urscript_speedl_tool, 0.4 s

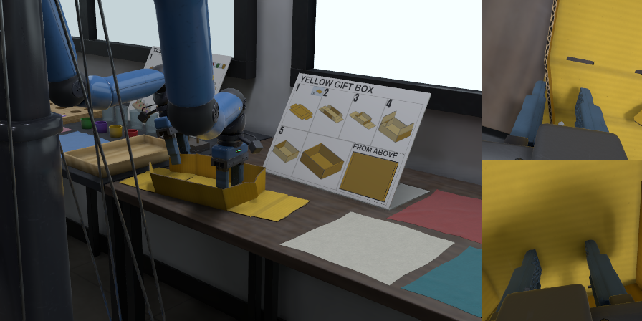R -24 539 1524, 0 100 0, 55 0 84, 51. L -162 503 1685, 22 97 -14, -54 0 -84, 35. Base. Camera 553, 0 29 96, 100 -1 0

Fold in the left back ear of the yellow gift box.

speedl(in_tool([0.000, 0.000, 0.000, 0.00, 0.00, 0.00]), a=5) # right
rq_move(117) # right
speedl(in_tool([0.031, 0.069, 0.016, 0.00, 0.00, 0.01]), a=5) # left
rq_move(162) # left
set_base([0.001, 0.001, 0.002])
